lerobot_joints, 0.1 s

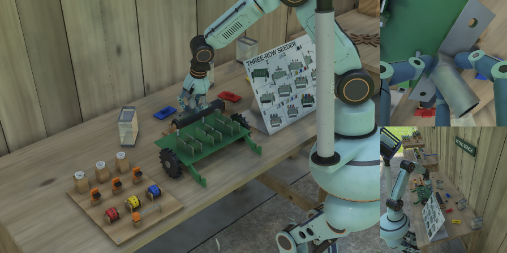R joints -45 23 103 -22 41 59, 389 344 143, 22 1 -98, 97 1 22, 30, tips 0 -22 144, 21 11 145, -21 10 145. Torso joints 264. Base. Camera -803 1301 1054, 66 -52 -55, -64 -77 -4
{"j1.pos": -45.1, "j2.pos": 22.6, "j3.pos": 102.6, "j4.pos": -22.5, "j5.pos": 41.5, "j6.pos": 59.4, "grip.pos": 21, "thumb_x.pos": 0.0, "thumb_y.pos": -21.8, "thumb_z.pos": 144.3, "index_x.pos": 21.4, "index_y.pos": 10.9, "index_z.pos": 145.3, "middle_x.pos": -20.6, "middle_y.pos": 10.1, "middle_z.pos": 145.0, "t1.pos": 264.3, "forward.pos": 0.0, "left.pos": 0.0, "turn_left.pos": 0.0}

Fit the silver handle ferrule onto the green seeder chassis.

{"j1.pos": -48.2, "j2.pos": 24.0, "j3.pos": 101.5, "j4.pos": -22.9, "j5.pos": 42.0, "j6.pos": 62.7, "grip.pos": 10, "thumb_x.pos": 0.0, "thumb_y.pos": -7.4, "thumb_z.pos": 137.5, "index_x.pos": -3.7, "index_y.pos": 0.9, "index_z.pos": 132.3, "middle_x.pos": 4.4, "middle_y.pos": 1.1, "middle_z.pos": 132.0, "t1.pos": 264.4, "forward.pos": 0.0, "left.pos": 0.0, "turn_left.pos": 0.0}
